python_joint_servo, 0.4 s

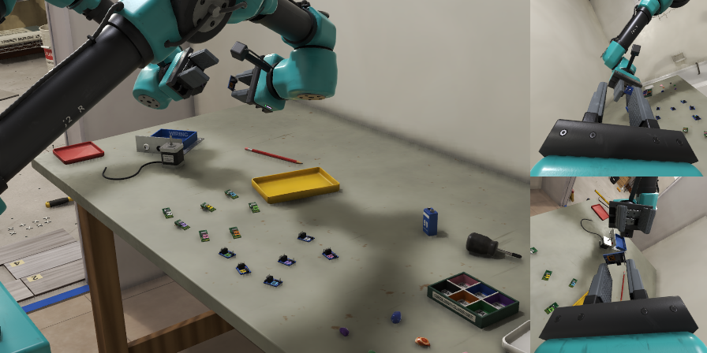R joints -14 58 66 59 69 13, 694 99 239, -16 94 -29, 54 33 78, 25. L joints 15 49 83 88 97 7, 662 196 270, 15 -91 39, -74 -36 -57, 36. Camera -104 -1167 660, 51 77 -38, 82 -57 -4
right.servo_j([-0.244, 1.006, 1.145, 1.036, 1.205, 0.230])
right.gripper.move(0.025)
left.servo_j([0.259, 0.857, 1.446, 1.534, 1.689, 0.117])
left.gripper.move(0.036)

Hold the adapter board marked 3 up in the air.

right.servo_j([-0.280, 0.964, 1.199, 1.114, 1.037, 0.449])
right.gripper.move(0.022)
left.servo_j([0.254, 0.858, 1.441, 1.538, 1.686, 0.121])
